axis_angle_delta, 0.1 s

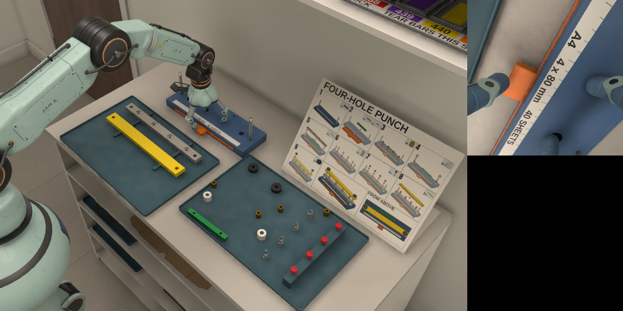R 662 32 41, 6 -1 -100, 100 -1 6, 83, tips 0 -47 147, 40 30 146, -41 31 147. Base. Camera -118 -868 1125, 49 48 -73, 70 -71 0

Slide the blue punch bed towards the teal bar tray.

position: -1.4 0.0 -0.6; rotation: -0.08 0.99 0.10 2.4; gripper: 6.4; thumb: 0.0 0.1 -0.1; index: -0.7 -2.9 -0.4; middle: 0.7 -3.0 -0.4
base: 0.0 0.0 0.0
